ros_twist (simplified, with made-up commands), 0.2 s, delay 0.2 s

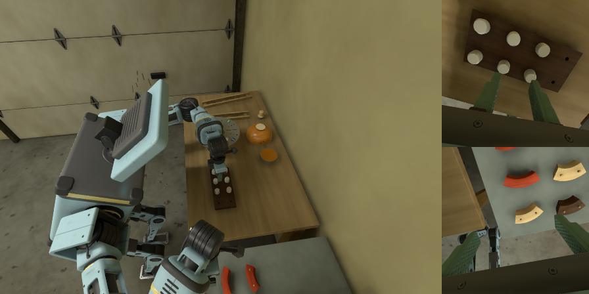R 420 -362 1025, 1 0 -100, 0 -100 0, 110. L 501 37 915, 0 0 -100, 12 -99 0, 41. Base. Camera 429 -549 1769, 10 66 -74, 99 -15 0

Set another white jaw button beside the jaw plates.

right_twist: {linear: {x: 0.000, y: 0.000, z: 0.000}, angular: {x: 0.00, y: 0.00, z: 0.00}}
right_gripper: {position: 0.110}
left_twist: {linear: {x: -0.016, y: -0.041, z: -0.071}, angular: {x: 0.00, y: 0.00, z: 0.00}}
left_gripper: {position: 0.041}
cmd_vel: {linear: {x: 0.000, y: 0.000}, angular: {z: 0.00}}
